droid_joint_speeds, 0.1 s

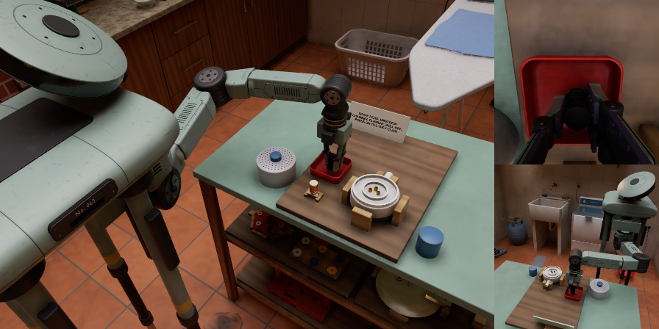R joints -17 101 85 97 78 94 -79, 663 -281 880, 0 0 -100, -4 -100 0, 21. Torso joints 605. Camera -187 -663 1696, 58 49 -66, 57 -81 -10

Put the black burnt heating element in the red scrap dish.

[0.00, 0.00, 0.00, 0.00, 0.00, 0.00, 0.00, 0.73, 0.000]
